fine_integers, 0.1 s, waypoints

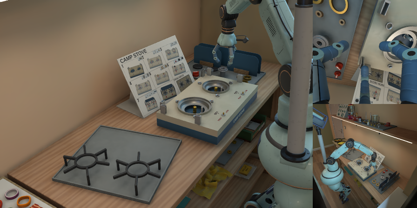R 439 -379 990, 0 0 -100, 19 98 0, 64, tips 0 -42 146, 34 19 146, -34 19 146. Base. Camera -261 1205 1714, 51 -70 -49, -82 -57 -4
43948,-37922,99042,3071,31232,-55,6365,0,-4202,14592,3360,1936,14586,-3355,1926,14570,0,0,0

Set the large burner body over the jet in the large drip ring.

43988,-37929,98999,3005,31243,-51,6974,0,-4225,14566,3697,2121,14646,-3777,2127,14629,0,-4813,0
